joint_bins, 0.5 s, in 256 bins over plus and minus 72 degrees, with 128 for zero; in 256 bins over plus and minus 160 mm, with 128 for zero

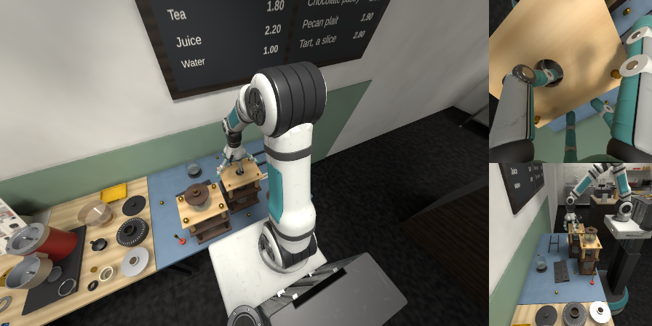R joints 3 17 121 0 44 -3, 494 -22 299, -3 1 -100, 100 -1 -3, 76, tips 0 -46 146, 112 -37 130, 27 37 146, -26 37 146, -108 -35 133. Torso joints 852. Base. Head -25 52. Camera 10 155 972, 56 -26 -79, -42 -91 0

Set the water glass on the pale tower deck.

128 123 127 128 134 128 123 128 128 128 128 128 128 128 128 128 128 128 128 128 128 128 128 128 128 128 128 128
